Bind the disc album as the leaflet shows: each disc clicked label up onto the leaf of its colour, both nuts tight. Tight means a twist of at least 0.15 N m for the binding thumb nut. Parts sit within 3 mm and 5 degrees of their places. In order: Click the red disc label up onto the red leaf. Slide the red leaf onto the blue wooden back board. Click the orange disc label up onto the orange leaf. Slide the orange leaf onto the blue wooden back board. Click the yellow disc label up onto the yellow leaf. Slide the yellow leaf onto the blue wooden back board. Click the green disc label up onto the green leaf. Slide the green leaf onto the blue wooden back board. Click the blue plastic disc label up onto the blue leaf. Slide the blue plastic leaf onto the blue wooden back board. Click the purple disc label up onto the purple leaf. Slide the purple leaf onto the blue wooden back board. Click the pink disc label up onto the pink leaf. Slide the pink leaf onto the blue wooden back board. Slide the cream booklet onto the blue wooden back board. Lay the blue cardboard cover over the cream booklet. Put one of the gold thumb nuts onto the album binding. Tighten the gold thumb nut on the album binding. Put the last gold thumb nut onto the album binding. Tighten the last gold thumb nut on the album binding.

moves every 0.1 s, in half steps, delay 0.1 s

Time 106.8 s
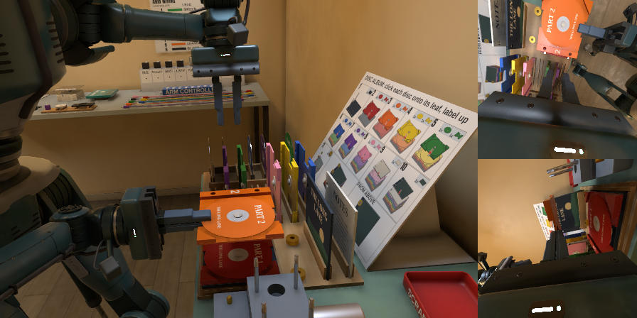C523 R480576373600500503500600500000e407557301 L488546403500599485400499497018e482508484

hold
L500500500500500500500
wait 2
R498500504 L494504519502500501500
R499500508 L488508545504500500500
R499500513 L480514579506500500500
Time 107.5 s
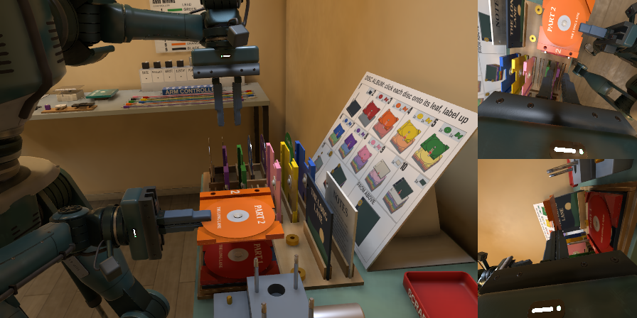C523 R480576373600500503500600500000e407557302 L488546404500599487400499496018e481508485

R500500515 L475518607506500500500
R498502514 L469522626508500501500
R498504510 L468522630509500499500
R498506504 L467524631511500500500
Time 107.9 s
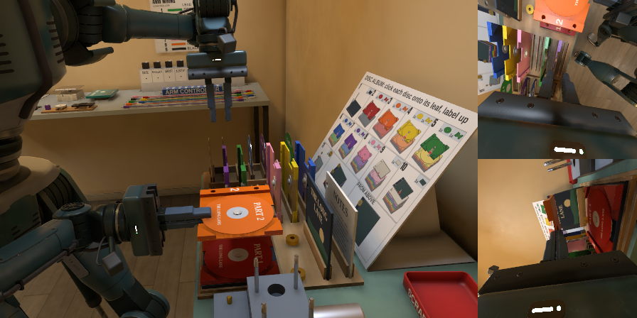C523 R480576376600500503500600500000e407558304 L483550425500600491400499496018e470508503

R499510502 L469526628511500500500
R500514500 L473534617508500501500
R500514500 L477544597506500500500
R500514500 L485556563506500500500
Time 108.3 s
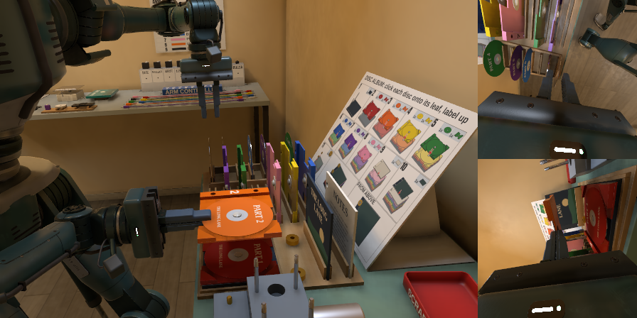C523 R480578377600500503500600500000e407559305 L476556453500600497400500495018e445501523

R500514500 L493560534
R500510500 L497544512
R500506500 L500524504
L500510500
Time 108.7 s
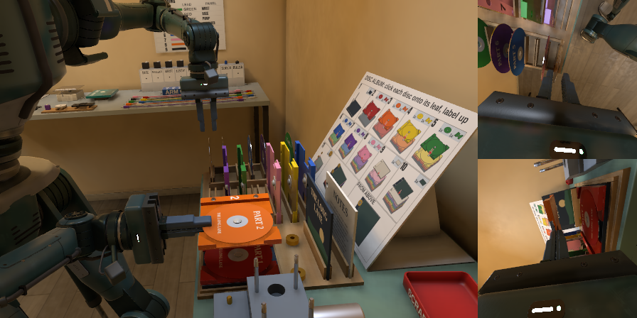C523 R480581377600500503500600500000e406560306 L473567462500600500400500496018e437498526

L501504498
L501502498
hold
hold
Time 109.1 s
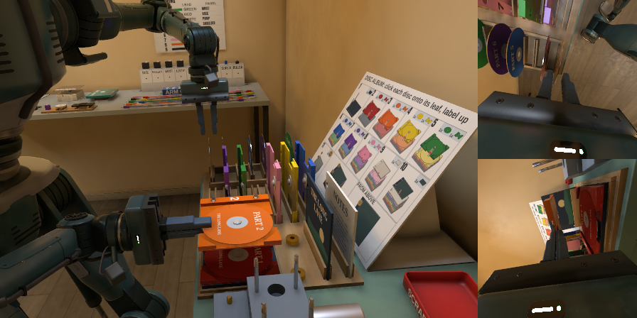C523 R480581377600500503500600500000e406560306 L474569462500600500400500495018e437498526

hold
L500508500500500500497
L500518500
L499528502500500500507
L500534500
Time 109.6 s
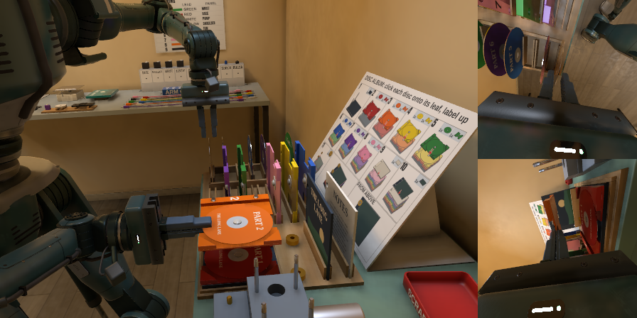C523 R480581377600500503500600500000e406560306 L474571462500600500400500495015e438499526

L500528500
L502518501500500500485
L502508501
L500504500
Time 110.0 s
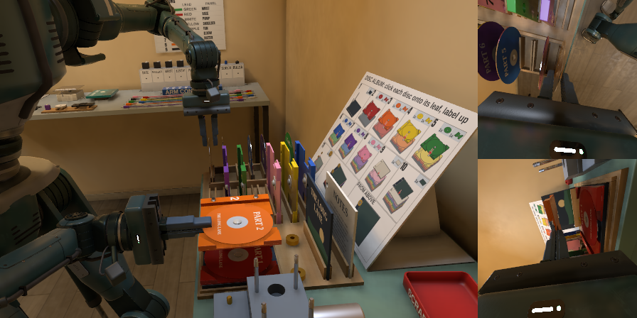C523 R480581377600500503500600500000e406560306 L474576462500600500400500496015e439500525

hold
hold
hold
hold
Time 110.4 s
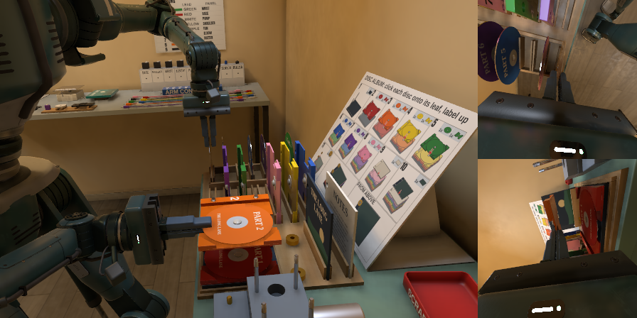C523 R480581377600500503500600500000e406560306 L474577462500600500400500496002e439500525

hold
R500502500 L500498500
R500508500e507498503 L500488500
R500518500 L500476500
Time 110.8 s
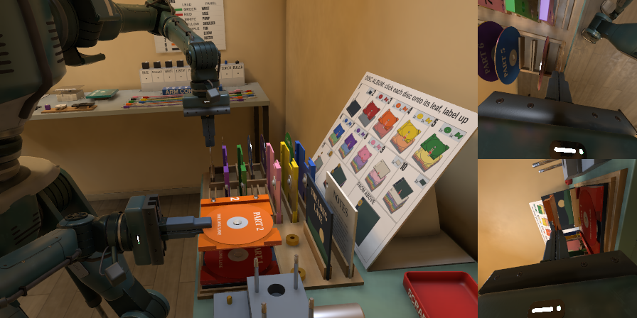C523 R480582377600500503500600500000e406560306 L474577462499600500400499495000e439500525

R502534501 L500452500
R499548502499500502500 L500426500
R500546500 L500400500
R500540500498500504500 L501388498
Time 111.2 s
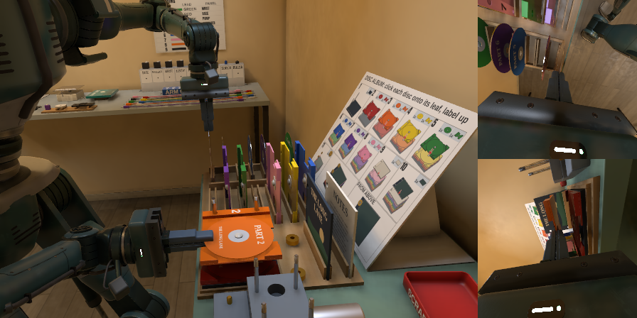C523 R480589377600500503500600500000e406561308 L474564462500600500400500495000e437498526

R500528500500500504500 L512394488
R500514500501500503514 L527412470501500498500
R500506500499500502507e500500500 L553442446e592524460
Re506498500 L574470425500500496500
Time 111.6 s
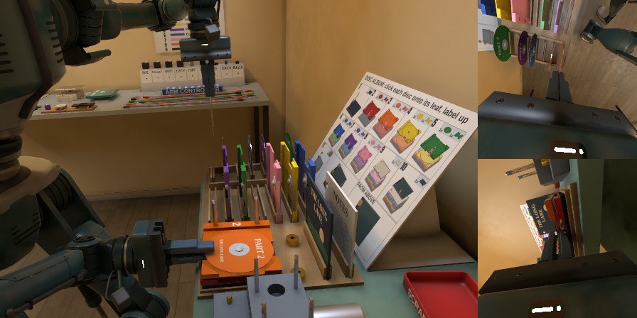C523 R480594377600502503498600500006e405563310 L477545459501600500400501496000e440498525

L589488411500500494500
R498500499 L590498408500500494500
R492500499 L592500408501500492500
R481498499 L589504411499500491500
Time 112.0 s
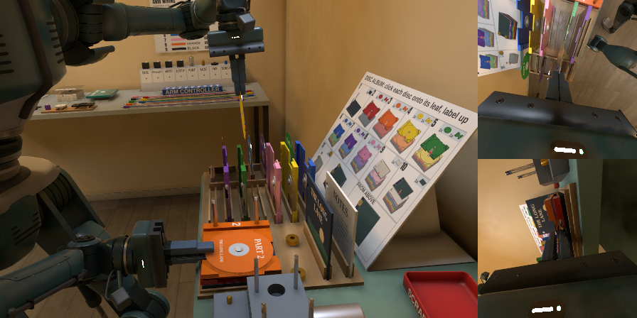C523 R480595377600503503497600499004e406562310 L494541441504600500400504496000e465503509

R470498499 L577522424499500493500
R465500501 L561542441500500494500
R471500501 L540560467
R483500499 L522566488
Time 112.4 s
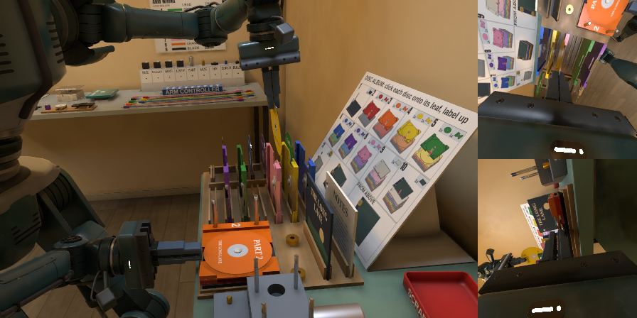C523 R474595377600503503497600499004e403563308 L512546424509600501401509496000e478507493

R494500500 L510552498e497512503
R497500501 L504528500
L502510501
hold
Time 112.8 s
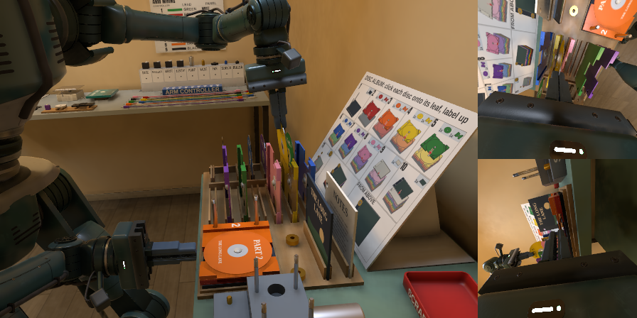C523 R472594377600503503497600499004e402563308 L514555424510600501401510496000e478510491

hold
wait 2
L500508500
L502518501
L504530502
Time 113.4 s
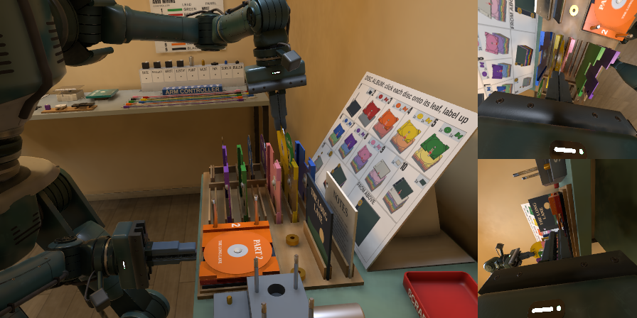C523 R472594377600503503497600499004e402563308 L514556424510600501401510496000e478510492

L504540500
L504548500
L506552500
L506554500
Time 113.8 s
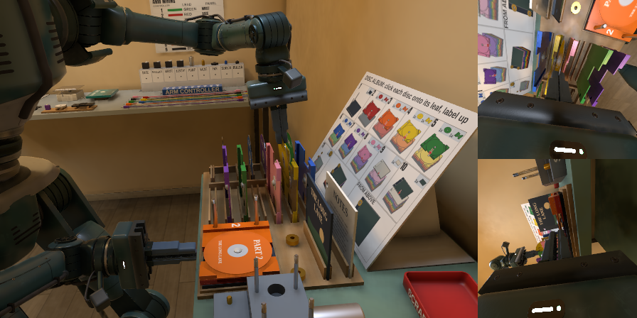C523 R472594377600503503497600499004e402563308 L514564424510600501401510496000e477514492

L506550500
L506538500498498504500
L506524500500498506500
L509510499500500511500
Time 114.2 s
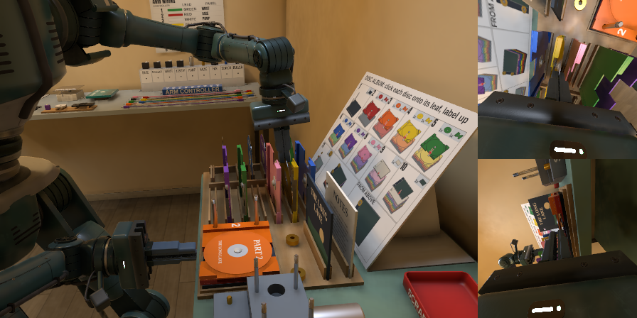C523 R472594377600503503497600499004e402563308 L516575424509600501400509495000e477518491

L511502500499500513500
L513498499498500510500
L511498500499500508500
L511498500500500506500
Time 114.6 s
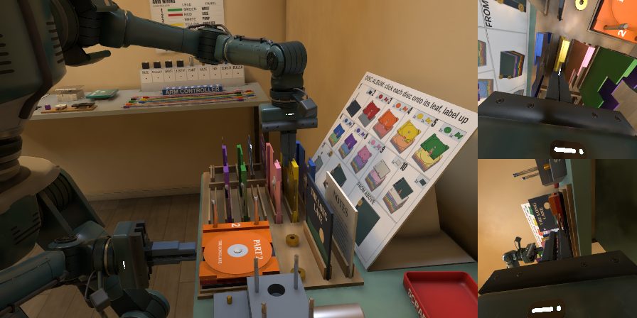C523 R472594377600503503497600499004e402563308 L518576424501600500400501495000e478518488

L511500500500500504500
hold
L506500500500500500500
hold
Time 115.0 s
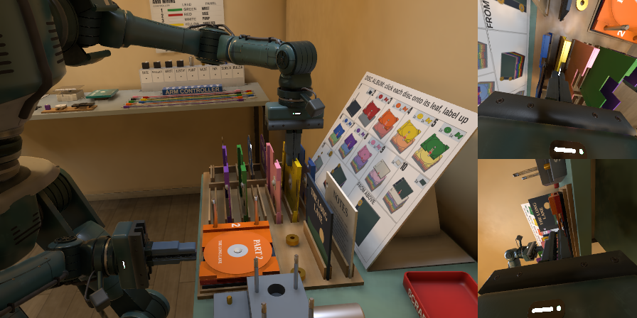C523 R472594377600503503497600499004e402563308 L519576424496600500400496495000e479518486

hold
hold
R496490498 L503500499
R490478498499500497500 L500498500500500494500
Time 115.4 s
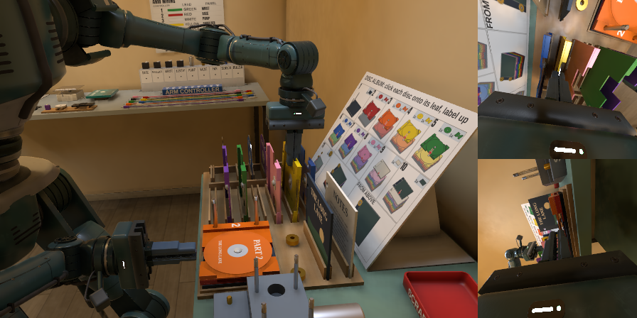C523 R472594377600503503497600499004e402563308 L520576424495600500400495495000e479518486

R486460498490498487500e504490486 L496488500
R479442498478494476516e508484480 L494474500500500494500
R480428496460488460500e512476470 L494450500
R479422498447482445500e517468464 L496426500500500496500
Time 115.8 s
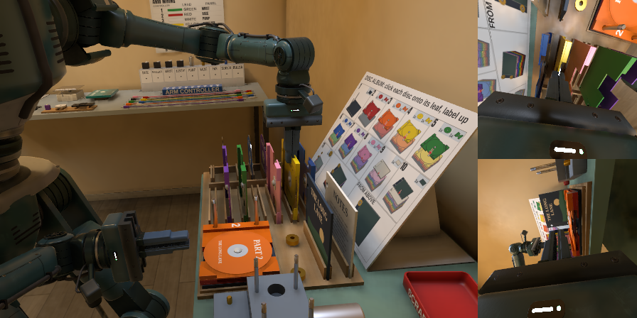C523 R470588377600497505504600494005e402561305 L519575424498600500400498495000e479517487

R479418498439480438500e524458458 L498398499
R476420501436480435500e527450455 L498382499
R473422502437480433500e527442451 L489384495494504504500
R473426502437480433500e526432448 L472396489482510506500
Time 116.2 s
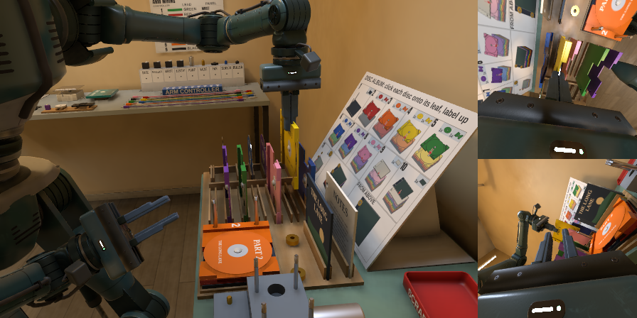C523 R465571376590464525544580460020e407553296 L518557424500600500400500495000e480510488

R475430503438480435500e521424448 L445426477463520511500
R477436503442480441500e518418451 L416454463444530516500
R484448508455484453500 L393474456431538519500
R494462510470490468500 L381482453424544521500
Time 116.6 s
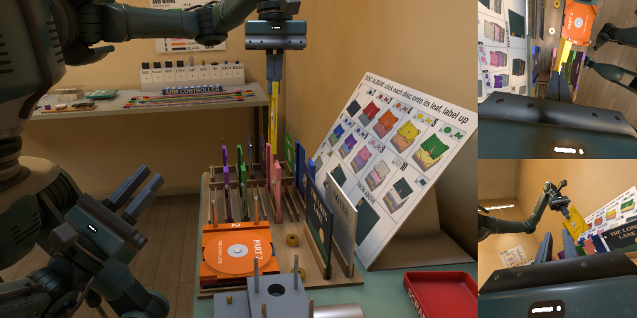C523 R459553377557447563580519443020e411537285 L507536419491596475401494510000e476507495

R502478512485496485500 L379484452422544522500
R504488510496498494500 L385484454424540521500e444530551
R504494506 L406490461438532518500e461524531
R502498501500500500500 L431496469458522513500
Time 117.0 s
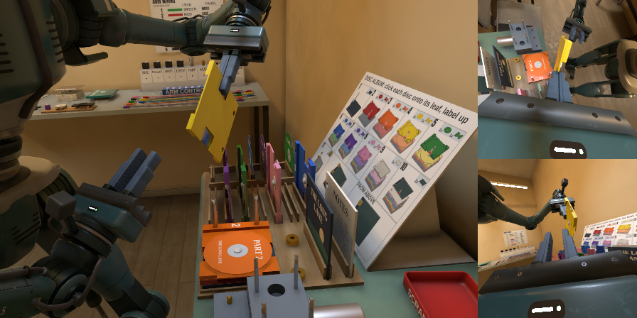C523 R458547379546449573584499446020e413531283 L482532409465567435410495544000e464514508

L459502479477512508500
L481504488
L494504493
hold
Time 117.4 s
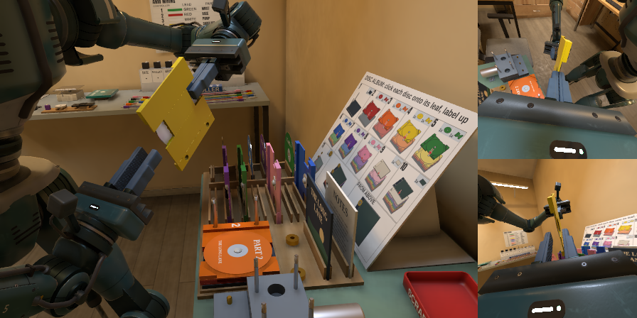C523 R459547379546449573584498446020e413530283 L472532404454550427415500553000e461518509

hold
hold
hold
R505494509500500500496
R510488517
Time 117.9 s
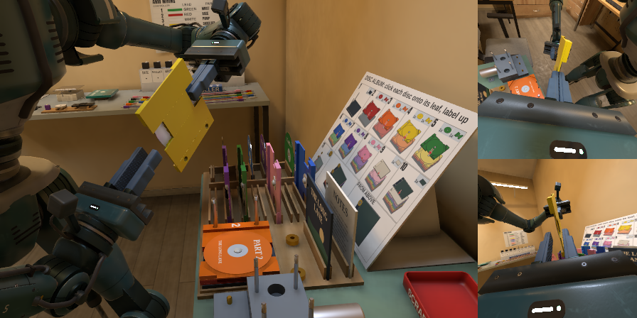C523 R459547379546449573584499446020e413531283 L472532404454550427415500553000e462518509

R516480528
R521476533503500499500 L500500500
R517482527e524500516
R510490517500500500484
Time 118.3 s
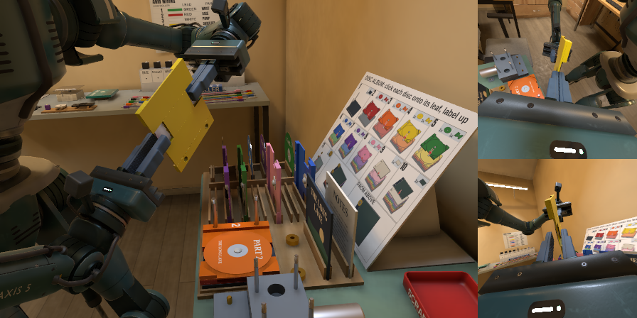C523 R463543386546448572584499446016e416532285 L472532404454550427415500553000e462518509

R505494509
hold
hold
L500500500500500500518
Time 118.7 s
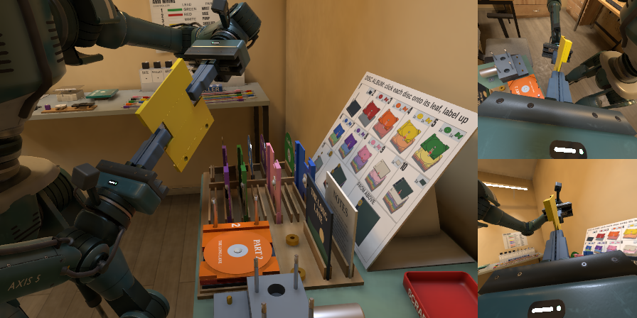C523 R463542387546448572584499446000e419531287 L472532404454550427415500553000e461518509

hold
hold
hold
hold
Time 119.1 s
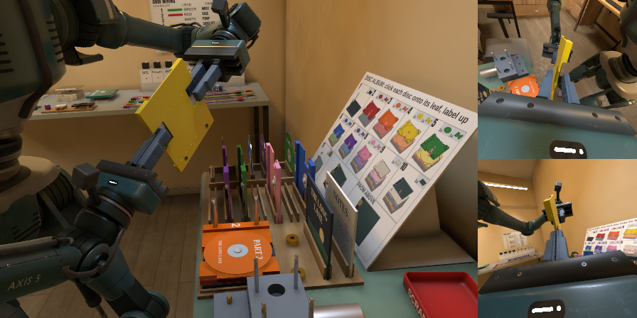C523 R463542387546448572584499446000e419531287 L472532404454550427415500553018e461518509

R500504496501500503500 L505496509
R498508490507500505500 L511490515
R502514484517504516500 L518488520505496498500
R510520480529508529500 L522492520512492496500
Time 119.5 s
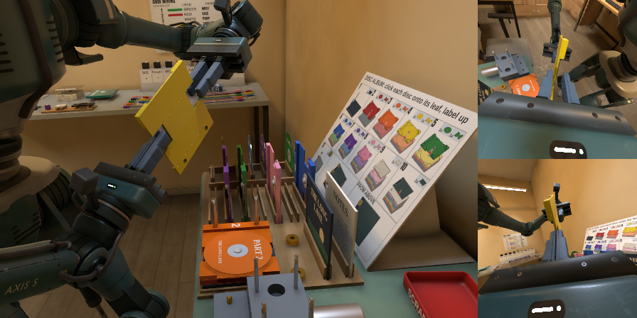C523 R463543386548447570584503446000e418532287 L473531406454551427415499553018e461517510

R521526476543514544500 L521504511519486495500
R528530475555518555500e479556526 L520516499526484494500
R530534474560518559500e480554528 L518520492529482493500
R531536476560518559500e478548528 L517522490532480491500
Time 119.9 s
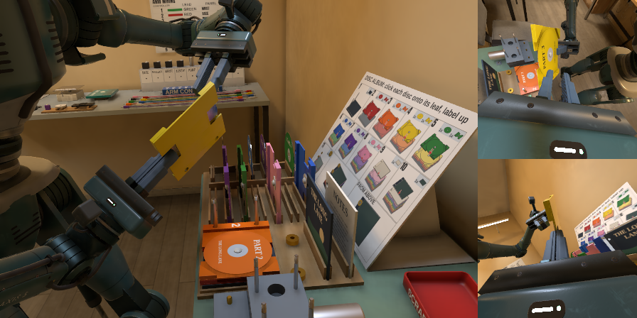C523 R467548381569447550572542445000e413541290 L477532408462562431411496545018e462514510

R530538475561518562500e477544525 L516522492532480491500
R529540477561518562500e477538523 L516522492532480491500
R529544477558518559500e481530520 L516522494532480491500
R525548480555516555500e485524520 L516520494530480491500
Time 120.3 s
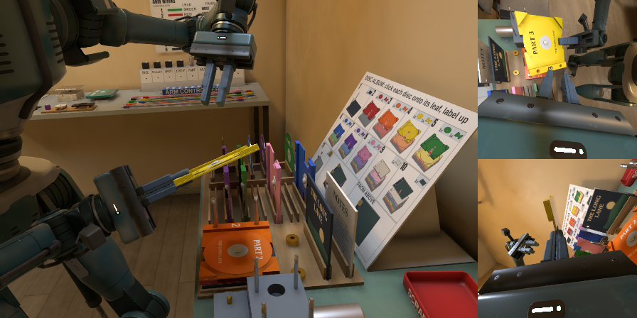C523 R474557376593469519535588468000e409551295 L481537406475578443405492530018e467513505

R522554489541512541500e492520518 L516520494530480491500
R520558498529508529500 L516522494532480491500
R517556501515504515500 L516520494532480491500
R510546502 L516520494531480493500
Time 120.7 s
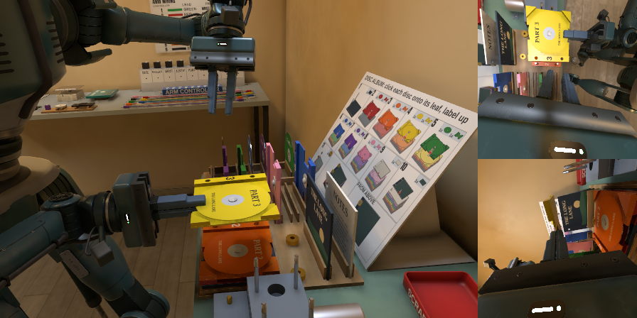C523 R479569373600498504502600497000e406555300 L484541404488591460401494514018e474512497

R504528502500500500500 L513518495529482493500
R501516503 L513516495527484492500
L510510498519488495500
L505506498512492496500
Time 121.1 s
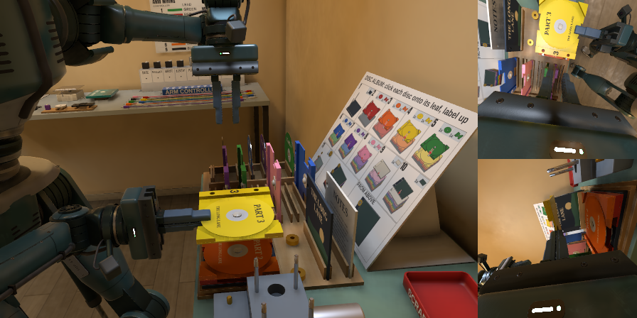C523 R480576373600500503500600500000e406557302 L487545403498598481400498500018e481510487

L503504499
hold
L500500500500500500500
hold
L500500500
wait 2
R501500503 L510504517502500501500
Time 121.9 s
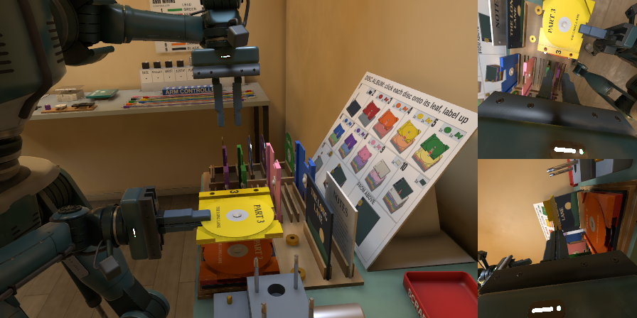C523 R480576374600500503500600500000e406558302 L488546403500599486400500496018e482509484

R500500506 L521506537
R500500511 L540510566504500500500
R499500513500502500500 L554514589507500499500
R499502513 L562516606507500499500
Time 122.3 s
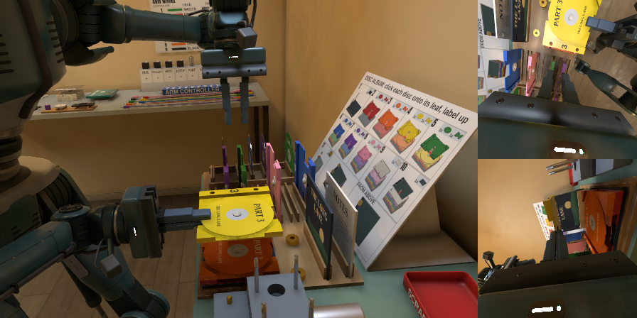C523 R480576375600500503500600500000e406558303 L493548411500599488400499496018e479509490

R500504511 L567518610506500500500e460484561
R500506504e507500505 L568518613508498501500
R500508500 L567516610509498499500
R500512500 L566518612509500499500
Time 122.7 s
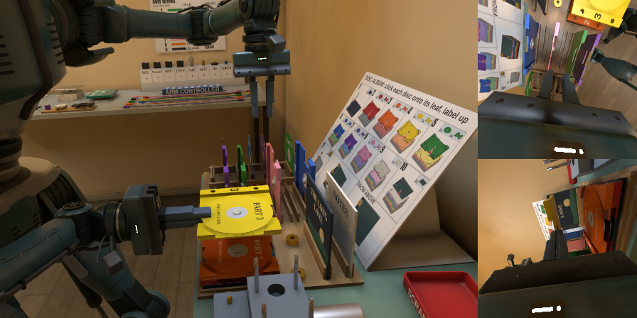C523 R480577377600500502500600500000e407559305 L507551434499600493400499496018e470507503

R499516502 L565520609507500499500
R500514500 L560530596507500499500
R500512500 L548542578
R500510500 L531556550504500500500
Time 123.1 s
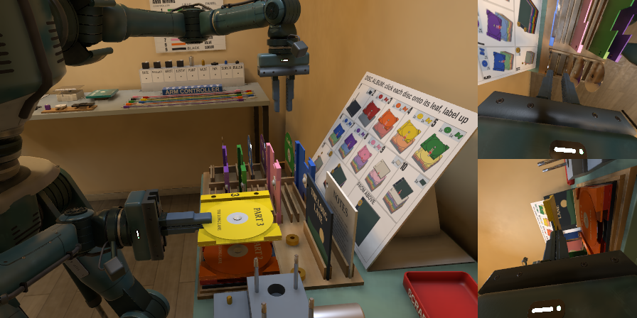C523 R480579377600500502500600500000e407560306 L519555455499600497400499495018e465506509

R500506500 L514556523
L504542506
L502524501
L500510500
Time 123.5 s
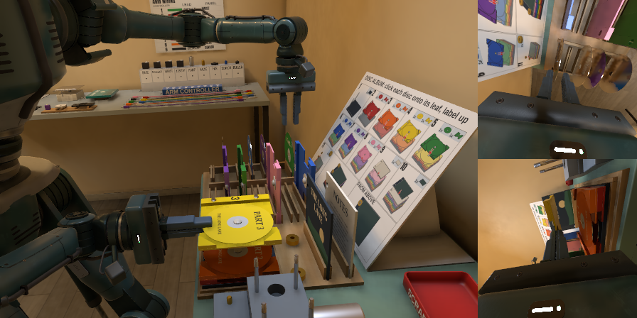C523 R480581377600500502500600500000e406560306 L525566464499600500400499495018e464509509

L500504500
L500502500
hold
hold
hold
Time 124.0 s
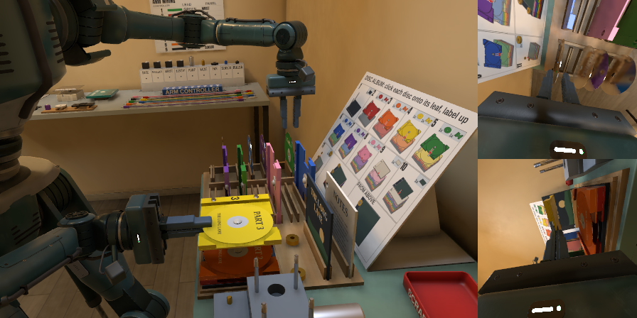C523 R480581377600500502500600500000e406560306 L525569465500600500400500495018e464510509

L498508499500500500497
L500518500
L500528500
L500534500
L500528500
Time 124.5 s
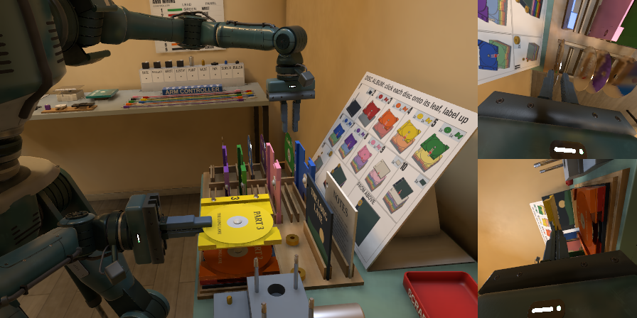C523 R480581377600500502500600500000e406560306 L525572465499600500400499495015e464511509

L500518500500500500485
L500508500
hold
hold
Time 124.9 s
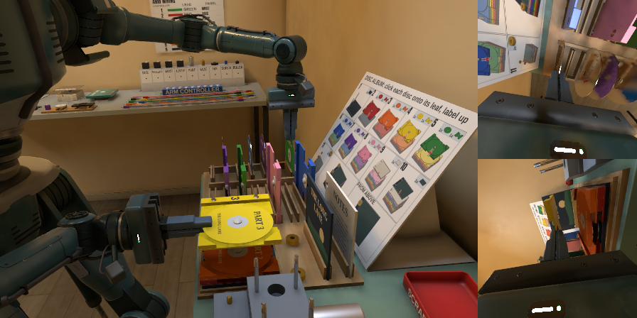C523 R480581377600500502500600500000e406560306 L524576465499600500400499495001e464512508

R500502500
R500510500 L500490500
R499520502 L500476500
R499532502 L500446500
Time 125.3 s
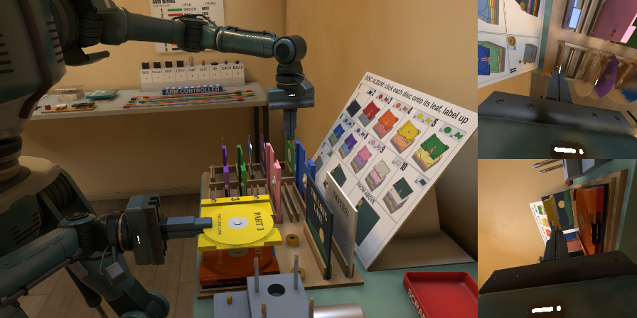C523 R480582377600500502500600500000e406560306 L524576465499600500400499495000e464512508

R500542500499500502500 L500420500
R500540500500500504500e502504510 L500398500
R500532500500500504500 L497384497
R502518501 L483394484500500500500
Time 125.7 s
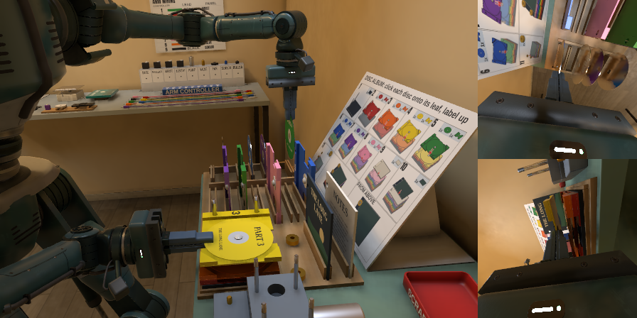C523 R480589377600501502499600499000e406562309 L524563465500600500400500495000e464508509

R500508500499500502514 L466416467501500498500e505476498
R500502500499500502507 L445448440500500496500e503482499
L427478420500500496500e503494497
R498500499 L417496407500500496500e511502489
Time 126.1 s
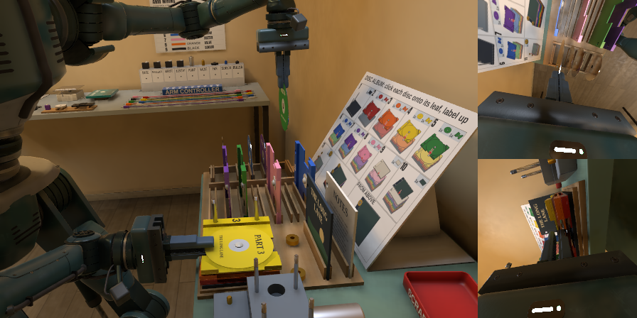C523 R480592377600503502497600499004e406562309 L518541457502600500400502495000e465503509

R491498501 L412500403500500494500e523504477
R478498500 L411502402500500494500e531506467
R468498498 L414506406500500496500e540508451
R468500498 L430522419500500496500e538512451
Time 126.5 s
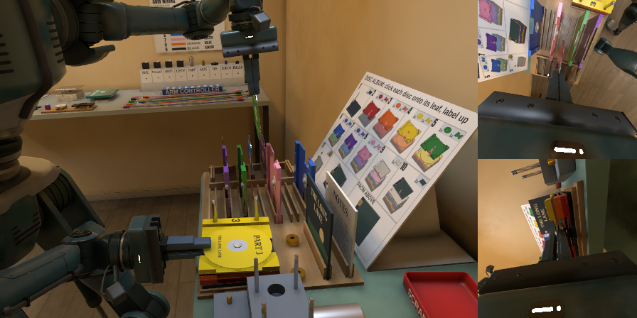C523 R478592377600503502497600499004e405562309 L499541437507600501400507495000e469503505

R472502499 L447544435e531522457
R483500499 L473562461e515528474
L494566484e500528494
L500550496498502499500e495518502
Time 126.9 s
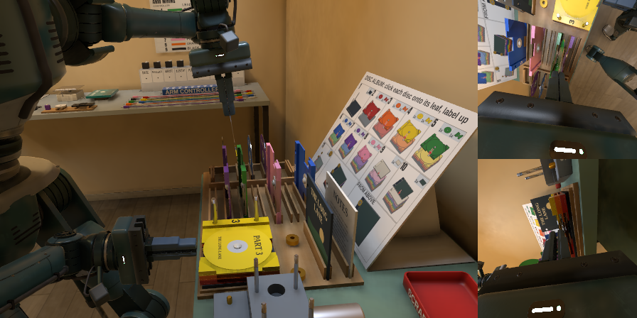C523 R472592376600503502497600499004e402563307 L488548423510600501401510495000e475507496

L500526500
L502510501
L502506501
hold
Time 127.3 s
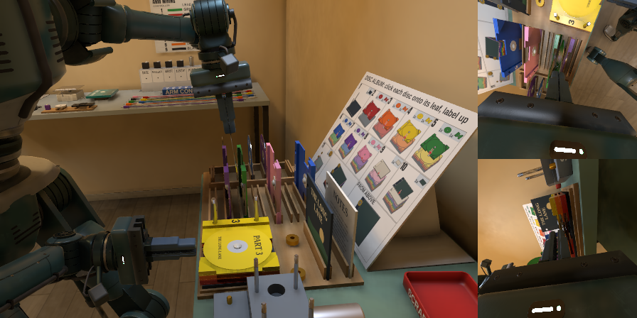C523 R472592376600503502497600499004e402563307 L488556423510599501401510496000e474510497

hold
hold
L500506500
L503516499
L504530500500498500500
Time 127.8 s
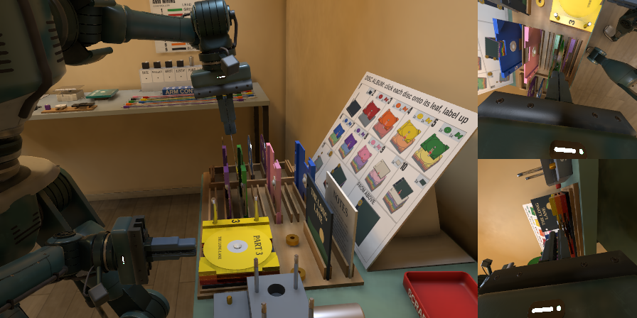C523 R472592376600503502497600499004e402563307 L488556423510599501401510496000e474510497

L504540500
L504548500
L506552500
L506552500
